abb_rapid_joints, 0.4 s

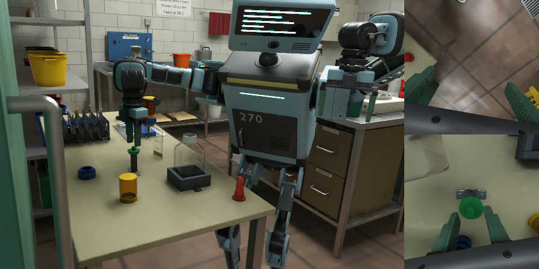R joints 137 60 -104 104 -81 89 -117, 502 -339 117, 0 0 -100, 35 94 0, 38. L joints 14 130 37 117 131 -86 44, 393 300 281, 0 0 -100, 0 100 0, 110. Torso joints 368. Base. Camera 1355 336 472, -86 -42 -29, -45 89 4
T_ROB_R: MoveAbsJ [136.8,60.1,-104.1,103.8,-81.4,88.6,-117.1], vmax, fine, tool0;
T_ROB_R: g_MoveTo 38.2;
T_ROB_L: MoveAbsJ [14.0,129.6,37.5,116.7,130.9,-86.3,44.0], vmax, fine, tool0;
T_ROB_L: g_MoveTo 110.0;
Set_torso [368.1];
Set_base [0.0,0.0,0.0];

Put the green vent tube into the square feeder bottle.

T_ROB_R: MoveAbsJ [134.7,60.2,-104.6,103.9,-82.6,86.8,-116.5], vmax, fine, tool0;
Set_base [0.0,-0.2,0.0];
